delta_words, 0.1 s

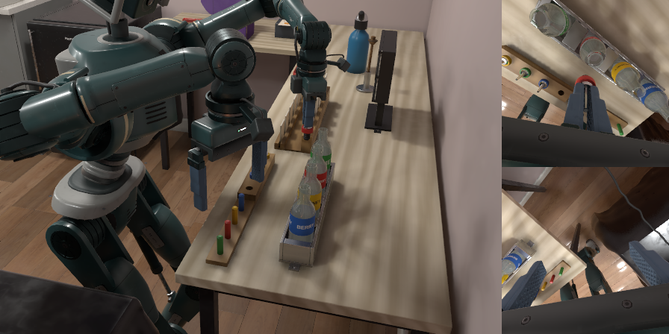R -24 429 692, 0 100 0, -71 0 -71, 110. L 147 531 1168, 0 100 0, 16 0 -99, 6. Base. Camera 773, 1 49 87, 100 -2 0

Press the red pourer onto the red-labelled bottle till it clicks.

R right 0 L right 22 up 6 near 5 tipaway 0 close 6
